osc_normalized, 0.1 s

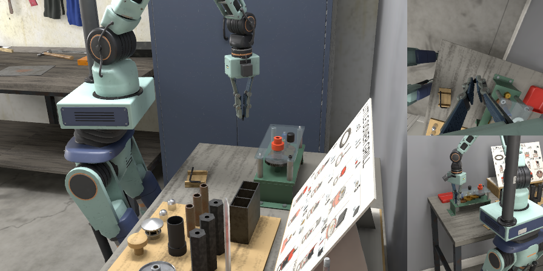R 393 127 161, 0 0 -100, 91 41 0, 8. Base. Camera 490 -1288 672, -15 91 -38, 99 14 -5

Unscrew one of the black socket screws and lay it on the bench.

[-0.028, 0.016, -0.082, -0.001, -0.001, -0.309, 1.00, 0.000, 0.000, 0.000]
